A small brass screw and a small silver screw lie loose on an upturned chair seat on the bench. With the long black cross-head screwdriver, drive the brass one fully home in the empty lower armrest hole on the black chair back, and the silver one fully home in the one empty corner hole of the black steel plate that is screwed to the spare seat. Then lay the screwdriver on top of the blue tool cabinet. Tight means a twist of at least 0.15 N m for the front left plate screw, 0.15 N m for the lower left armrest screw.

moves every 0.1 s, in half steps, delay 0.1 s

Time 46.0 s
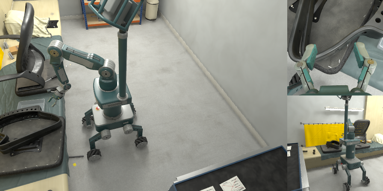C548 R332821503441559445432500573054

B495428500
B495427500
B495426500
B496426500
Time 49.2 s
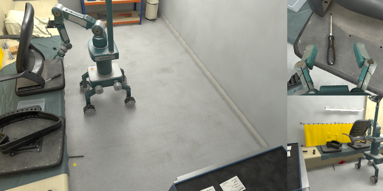C548 R300826644439553441430500572054

R547572534470500534500
R543582523466504533500
R533588508469506528500
R522590497475506521500
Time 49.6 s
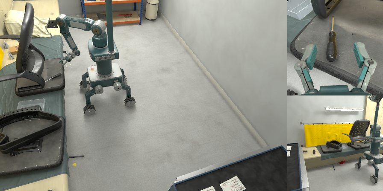C548 R310843650430523432430499572054

R502572488482504516500
R484548482490500513500
R480532483493500509500
R486520488497500504500
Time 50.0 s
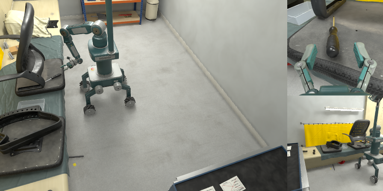C548 R309858647427505432432500573054

R495508495498500502500
hold
hold
R500496500
R500498498
